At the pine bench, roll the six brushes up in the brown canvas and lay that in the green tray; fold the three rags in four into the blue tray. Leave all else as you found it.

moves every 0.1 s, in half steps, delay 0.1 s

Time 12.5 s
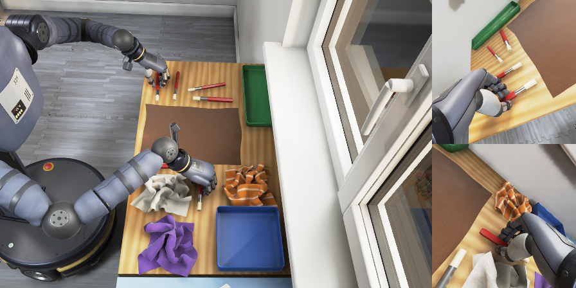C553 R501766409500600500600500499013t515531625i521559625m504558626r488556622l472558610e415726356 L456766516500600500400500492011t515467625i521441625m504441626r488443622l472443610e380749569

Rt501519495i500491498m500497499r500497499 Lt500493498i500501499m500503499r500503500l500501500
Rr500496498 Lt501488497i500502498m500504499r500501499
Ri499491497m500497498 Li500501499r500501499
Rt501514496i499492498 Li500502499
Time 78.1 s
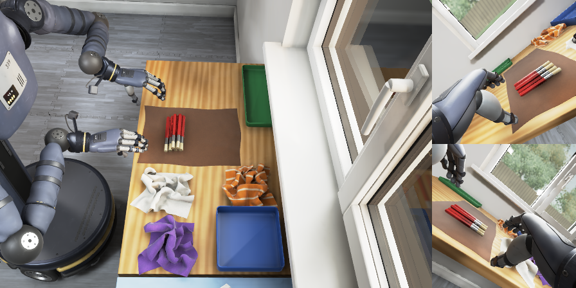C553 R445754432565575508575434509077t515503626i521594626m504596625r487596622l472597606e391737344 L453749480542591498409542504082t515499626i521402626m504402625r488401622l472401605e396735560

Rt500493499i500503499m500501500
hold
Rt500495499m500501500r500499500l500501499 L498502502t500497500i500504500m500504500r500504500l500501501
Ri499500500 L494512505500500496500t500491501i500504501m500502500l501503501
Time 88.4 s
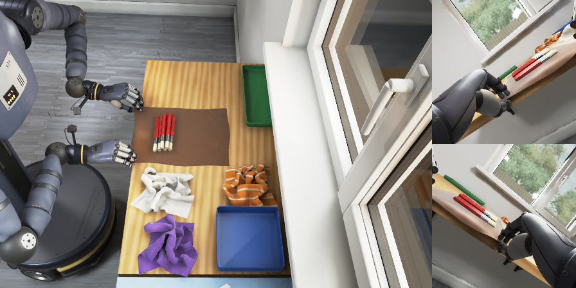C553 R441769433570571509571430509006t515536624i521557626m504557626r488556622l472559609e385743346 L441769486570571494429570507008t515465624i521442626m504441626r487444622l472442609e374736569

Rt503529486i499482492m501490495r500494500 Lt502486495i499510497m500505498r500505500l500505500
R500502500t504531483i499480491m501489495 L500502500t504473488i499517494m500509496
R500502500 Lt505466481i499522490m500511495
Rt504523487i498482492m500492496r501495497 L500504500t504471484i498523490m501509496r500502500l501502500
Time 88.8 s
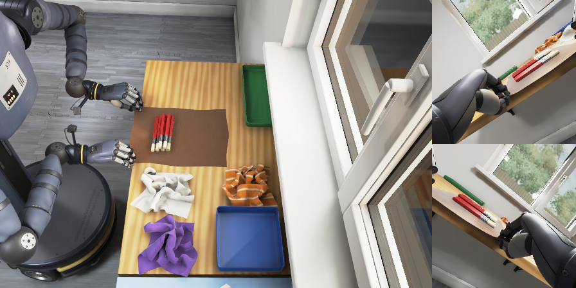C553 R441768433570571508571430509000t515545621i520554625m505555625r488551622l472552609e385743346 L441768486571571494430571506000t516455621i521443626m504447624r487448622l472446609e374736569

Rt504519491i500485494m500493497r501495498l500499500 Lm501507497r500502500
Rt503514494i500487495m500494498r500497498 Lm501507497l500502500
Rt502509497i499490497m500496499r500498499 Li497524489m500507497r500502500l500502500
Rt502504499i501493498m500497499r500499499l501499500 Lt503476485m500507497
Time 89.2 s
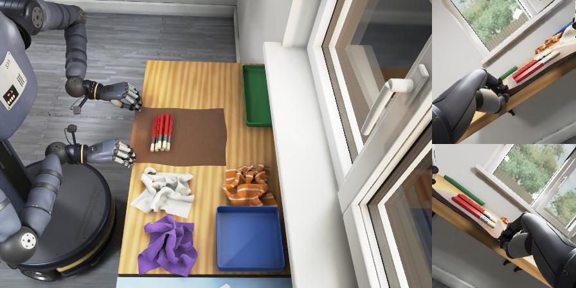C553 R441768433570571508570430509000t514545622i519554625m504554625r488549621l472551609e385743346 L441768486571571494430571506000t517450620i524444626m505449623r487450622l472448609e374736569

Rt501500500i501495498m500498499
Rl500499500 Lt504477486i497524489l500501500
Rr500501500
Lr500501500
hold
Rt502504499i499494498m500497499 Lm501508497
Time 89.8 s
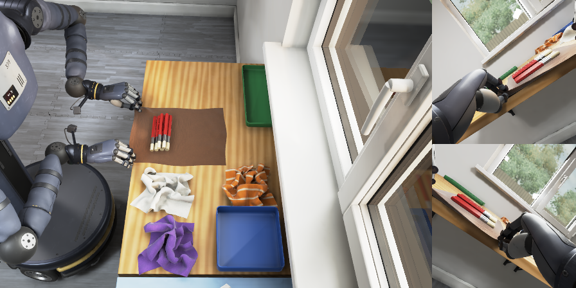C553 R441768433570571509571430509000t514542623i521554625m504555625r488550621l472550609e385743346 L441768486571571494430571506000t516449619i523444626m504449623r487452622l472450609e374736569

Rt502505499 Lt503479488i496523490m501507497r501504498
R502502500t502506498i499493498 Lt502483491i496520491m500506497r501503498
R502500500500502502500t502507498m500496499 L502506500500500504500t502488494i497518493m500504498
R504496500500502504500t502508497i500492497 L502502502501500508500t500492497i495515495m500503499l500501500e510494501
R506490499499500508500t502510497i500492497r500499500 L504494502501498512500t499498500i492509497m501502500r500501500e515490504
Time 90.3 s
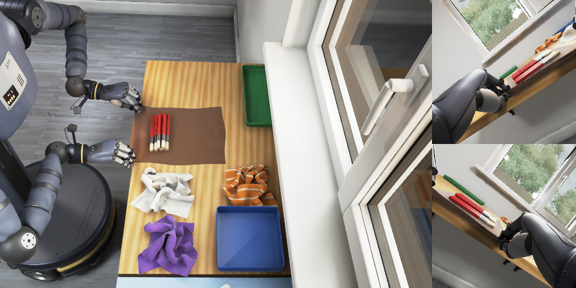C553 R441768433569572508571430508000t514542623i521553626m504554625r488550621l472550609e385743346 L441768486570572494429570507000t517450620i527446626m504449624r488453621l472450609e374736569

R508484499499500512500t503511496i500491496m500496498 L510486501502498516500t500500501i495509497m500501500
R512478501500500516500t502512495 L514480500500500518500t501498499i497511496m500502499
R514476500498502520500t502513495i499490496m500496498r500499500 L516476500500500520500t501497499i498512496
R516476500498502522500t502514494i498489496 L516476500501500524500t502496498i497513495m501503499r500501500
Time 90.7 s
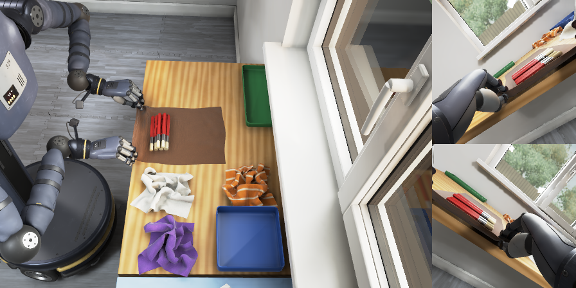C553 R443765433561579508578438509000t515543623i522553625m504553625r488549621l472550609e388741346 L443765486560580495421560507000t515450621i523445627m504449624r488454621l472451609e377733569

R518476500499500524500i498488496m501496498r500499499 L518476502501500524500t502495498
R520476500498500522500t502515493i498488495r500498499 L520478502500498522500t502494498i498514495
R522480500500502522500t503517493i499487495m501495498l501499500e531474505 L522482500500498522500t502493497i498514494m501504498
R524482499500502522500t503518492 L524484499498498522500t502491496i498515494
